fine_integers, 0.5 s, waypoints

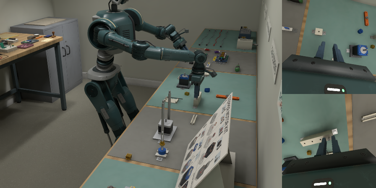R 610 -264 66, 0 0 -100, -5 -100 0, 18. L 473 198 148, 67 -6 -74, -10 -100 0, 26. Base. Camera 820 -1769 714, -30 87 -40, 94 33 0
60973,-26397,6616,-31386,781,31,1781,47263,19829,14841,28953,-1415,11200,2613,0,0,0

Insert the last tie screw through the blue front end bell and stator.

60970,-26396,6490,-31387,781,26,0,47260,19829,14843,28952,-1415,11202,2614,4,0,0
